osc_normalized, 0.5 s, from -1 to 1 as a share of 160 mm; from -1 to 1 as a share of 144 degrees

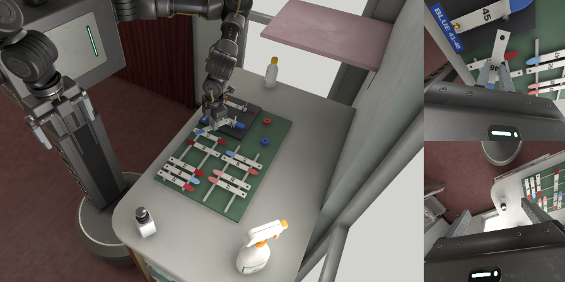R 340 -160 404, 0 0 -100, 0 100 0, 110. L 426 309 90, 0 0 -100, 93 -36 0, 20. Base. Camera 908 -328 952, -39 51 -77, 78 63 2

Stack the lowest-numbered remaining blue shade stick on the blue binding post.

[0.000, 0.000, 0.000, 0.000, 0.000, 0.000, -1.00, -0.006, 0.282, -0.001, 0.001, -0.002, 0.378, 0.71, 0.000, 0.000, 0.000]
